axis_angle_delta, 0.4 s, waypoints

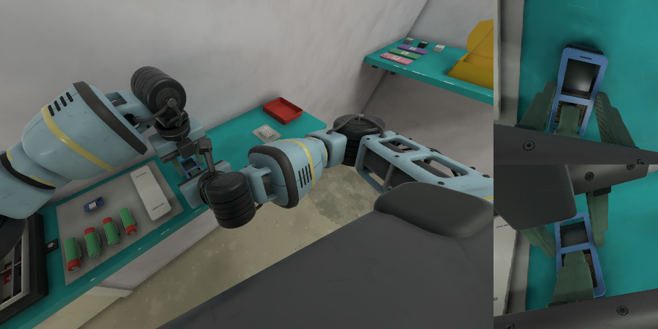R 507 -22 29, 80 21 -56, 25 -97 0, 0. L 534 -17 35, 0 -2 -100, 24 -97 2, 47. Camera 206 -32 404, 57 -26 -78, -42 -91 0

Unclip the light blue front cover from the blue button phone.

right position: 0.0 -0.2 -1.3; rotation: -0.37 0.93 -0.01 2.6
left position: 0.3 0.0 -0.1; rotation: -0.08 0.99 0.14 0.1; gripper: 3.7
